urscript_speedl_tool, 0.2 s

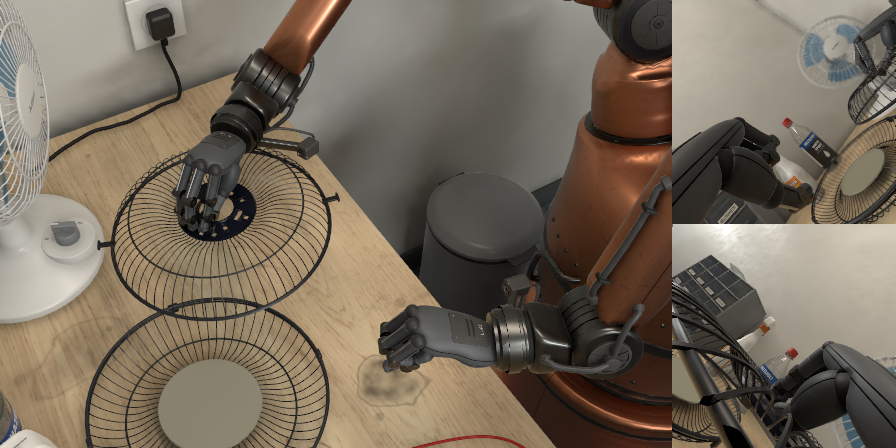R -156 710 609, -29 65 -70, -24 -76 -61, 4, tips 12 21 105, 15 36 103, 3 39 104, -10 36 101. L 42 703 429, -75 66 -5, 66 75 3, 7, tips 13 -15 104, 17 -35 53, 4 -34 54, -9 -31 49. Camera 843, 0 76 65, 100 0 0

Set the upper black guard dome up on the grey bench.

speedl(in_tool([-0.064, -0.177, -0.111, -0.01, -0.07, 0.06]), a=5) # right
rq_move(255) # right
set_thumb([0.000, 0.000, 0.000]) # right
set_index([0.000, 0.000, 0.000]) # right
set_middle([0.000, 0.000, 0.000]) # right
set_ring([0.000, 0.000, 0.000]) # right
speedl(in_tool([-0.095, -0.060, -0.076, -0.17, 0.09, 0.09]), a=5) # left
rq_move(236) # left
set_thumb([0.000, 0.000, 0.000]) # left
set_index([0.000, 0.000, 0.000]) # left
set_middle([0.000, 0.000, 0.000]) # left
set_ring([0.000, 0.000, 0.000]) # left
